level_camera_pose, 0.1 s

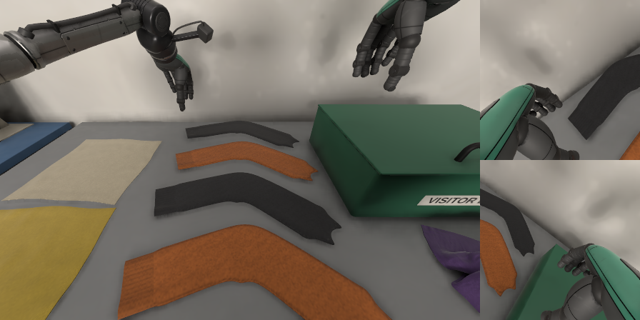R 230 75 336, -1 100 -1, -1 1 100, 72, tips 15 4 125, 21 90 126, 4 92 125, -12 91 122, -28 93 108. L -159 187 529, -2 100 1, 1 1 -100, 72, tips 15 -4 125, 21 -90 125, 4 -92 125, -12 -91 121, -28 -93 108. Base. Head 0 17. Camera 323, 0 61 79, 100 0 0
R558519334499600499499501600072t500500500i500500500m500500500r500500500l500500500 L460547382498600501501501400072t500500500i500500500m500500500r500500500l500500500 B500500500 E500500

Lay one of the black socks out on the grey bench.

R551520342499600499499501600064t500509500i500496500m500498500r500497500l500498501 L460549385498600501501501400064t500491500i500505500m500503500r500503500l500502501
